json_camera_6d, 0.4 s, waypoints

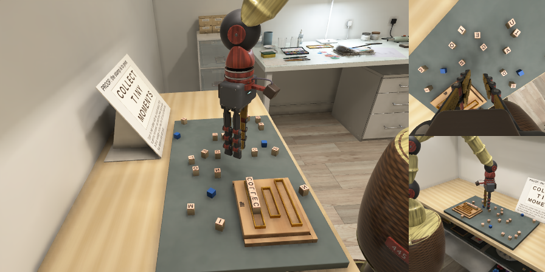R 86 24 652, 5 86 52, 58 -44 68, 32. Camera 472, -5 -85 -53
{"arm": {"position": [0.086, 0.024, 0.652], "rotation": [-0.814, -0.266, 0.517, 0.579, -0.445, 0.683], "gripper": 0.032}}

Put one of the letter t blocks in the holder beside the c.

{"arm": {"position": [0.072, -0.016, 0.748], "rotation": [-0.998, 0.023, 0.054, 0.034, -0.520, 0.853], "gripper": 0.032}}
